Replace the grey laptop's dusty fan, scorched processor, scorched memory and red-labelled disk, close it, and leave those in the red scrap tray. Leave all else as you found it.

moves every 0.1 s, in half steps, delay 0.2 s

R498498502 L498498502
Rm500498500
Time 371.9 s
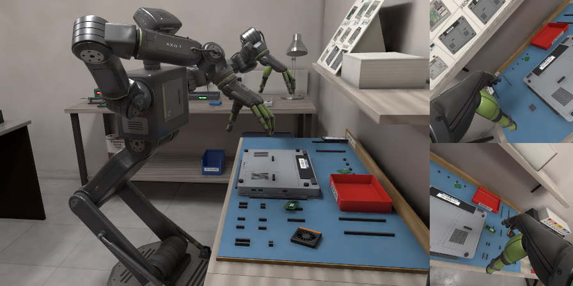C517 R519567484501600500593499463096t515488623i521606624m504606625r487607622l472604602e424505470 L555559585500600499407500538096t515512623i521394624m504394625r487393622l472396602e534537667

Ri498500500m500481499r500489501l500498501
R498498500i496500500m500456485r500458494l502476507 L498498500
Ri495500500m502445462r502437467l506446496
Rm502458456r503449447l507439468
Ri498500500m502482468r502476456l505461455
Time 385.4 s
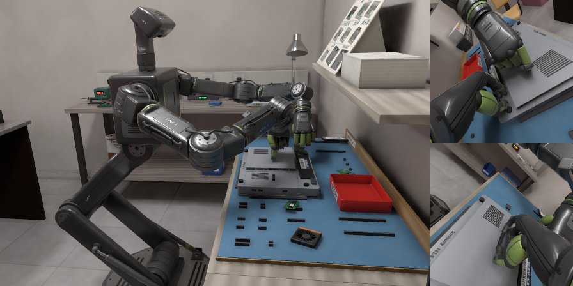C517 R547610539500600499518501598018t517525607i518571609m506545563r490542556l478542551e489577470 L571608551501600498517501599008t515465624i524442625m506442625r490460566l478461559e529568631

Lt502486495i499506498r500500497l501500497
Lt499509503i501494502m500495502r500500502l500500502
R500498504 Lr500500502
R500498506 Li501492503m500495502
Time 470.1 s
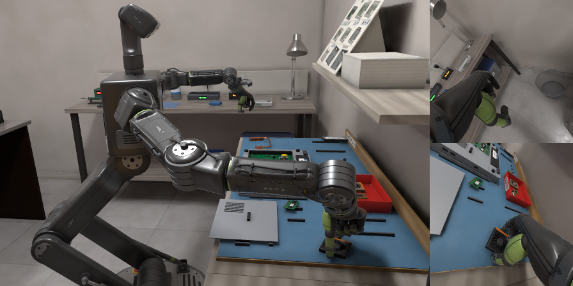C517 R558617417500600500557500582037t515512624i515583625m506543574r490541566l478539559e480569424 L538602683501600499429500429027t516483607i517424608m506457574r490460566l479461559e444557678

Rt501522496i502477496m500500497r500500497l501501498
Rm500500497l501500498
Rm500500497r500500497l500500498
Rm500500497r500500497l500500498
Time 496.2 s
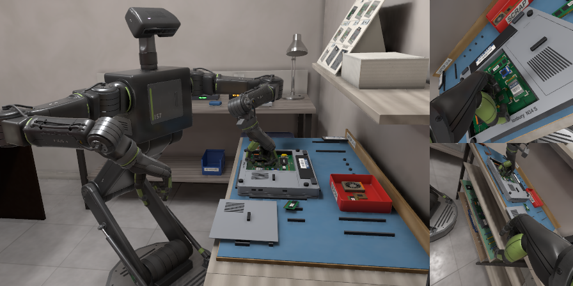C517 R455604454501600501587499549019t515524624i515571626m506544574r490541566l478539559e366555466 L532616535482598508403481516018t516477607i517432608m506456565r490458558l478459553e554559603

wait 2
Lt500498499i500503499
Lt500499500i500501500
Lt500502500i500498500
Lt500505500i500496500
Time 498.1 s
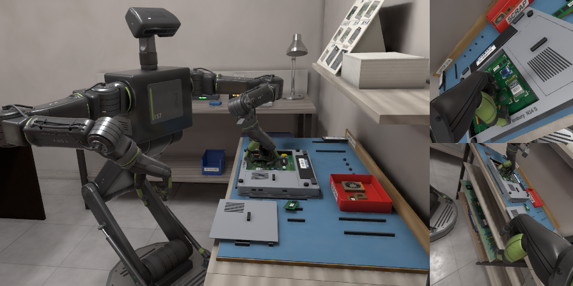C517 R455604454501600501587499549019t515524624i515571626m506544574r490541566l478539559e366555466 L532615535482598508403481516025t516481606i516425608m506456574r490460565l479461559e554559602

L492490505491500481500e499476490
L492492505491500481500e497470486
L494492504493500484500e499484490
Le500494496
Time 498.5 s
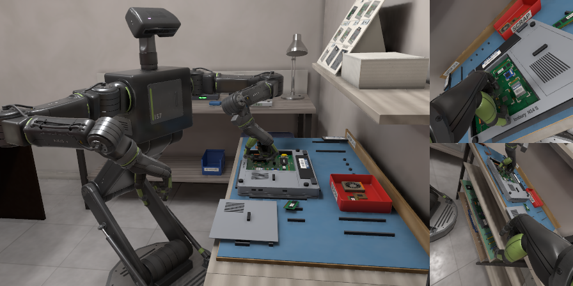C517 R455604454501600501587499549019t515524624i515571626m506544574r490541566l478539559e366555466 L532612535494600502402494517025t516481606i516425608m506456574r490460566l479461559e554555602

hold
hold
Rt500503500i500494500 L500478502t500503501i500498500e500474500
Rt500504500 L502460506e500454506
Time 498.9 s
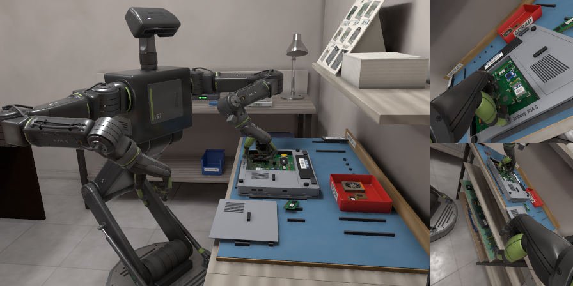C517 R455604454501600501587499549019t515524624i515571626m506544574r490541566l478539559e366555466 L532612535499600500401499517025t516481606i516425608m506456574r490460566l479461559e554553601

L511460519500502500500i500498500e502458524
Rt501500500 L527470536500504500500
Rt501505499i501492498m500500499r500500499l501501499 L548482557500508500500
Rt500502500i500499500m500500501r500499500l501500500 L562492574500510500500
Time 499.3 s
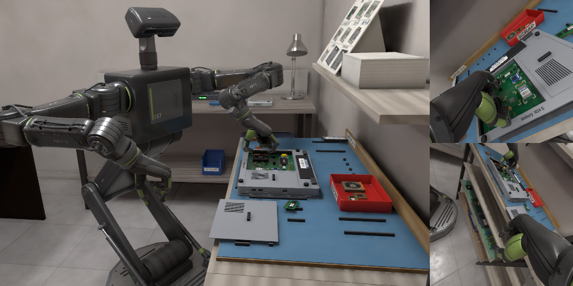C517 R455604454501600501587499549013t515527624i515565626m506544574r490541566l478539559e366556466 L535604539499600500402499518029t516484607i516423608m506456574r490460566l479461559e555545606

Rt500506499i501493498m500500499r500500499l500500499 L566496583500510500500
Rt499499501i499504501m500500501r500500501l500500501 L569496585500510500500
L569498585500510498500
L569498585500510498500
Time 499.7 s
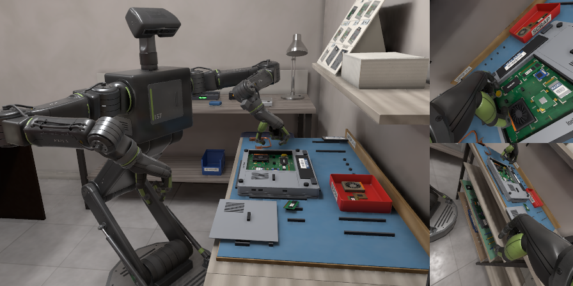C517 R455603454501600501587499549006t515531624i516560624m507544574r490540565l479539559e366555466 L547603553499600500403499525029t516484607i516422608m506456574r490460566l479461559e555546626

L567498585500510500500
L564498581502508500500
L551498564502506500500
L535498543500506500500
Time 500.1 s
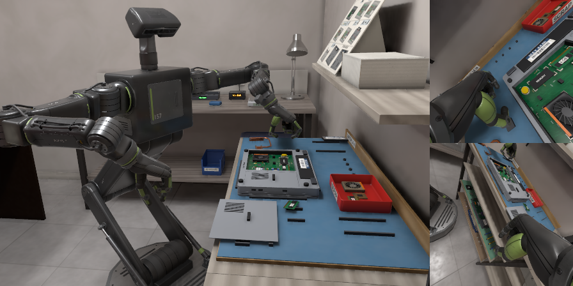C517 R455604454501600501587499549011t515528625i515564626m507544575r490540566l479539560e366555466 L563603571499600500405499532029t516484607i516422608m506456574r490460566l479461559e548550654

L518498521
L504498506
hold
hold
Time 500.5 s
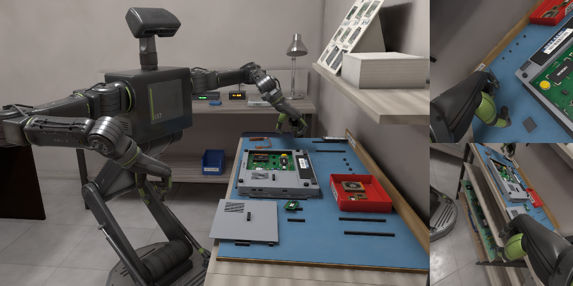C517 R455603454501600501587499549011t515528625i515565626m507544575r490540566l479539560e366555466 L569603579499600500407499536029t516484607i516422608m506456574r490460566l479461559e541552665

hold
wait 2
L500498498
hold
hold
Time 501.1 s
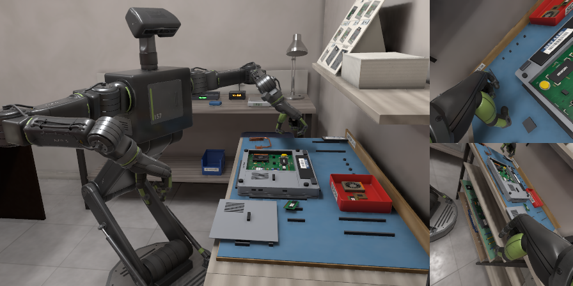C517 R455603454501600501587499549011t515528625i515565626m507544575r490540566l479539560e366555466 L569603579499600500407499535029t516484607i516422608m506456574r490460566l479461559e541552665

hold
B500498503
B501493510
B502487521
B504479533
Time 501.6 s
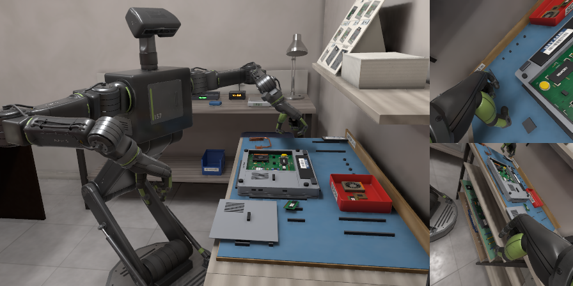C517 R455603454501600501587499549011t515528625i515565626m507544575r490540566l479539560e367555466 L569603579499600500406499535029t516484607i516422608m506456574r490460566l479461559e541552665

B505472544
B506467553
B507463560
B508458567
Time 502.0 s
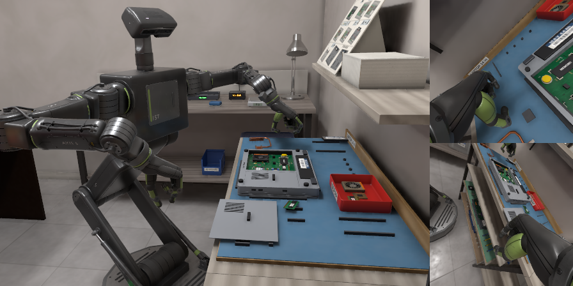C517 R463603449501600500582499557011t515528625i515565626m507544575r490540566l479539560e374555453 L565603585499600500403499526029t516484607i516422608m506456574r490460566l479461559e529552667

L500500500 B509455572
B510453575
B510453576
B510453577
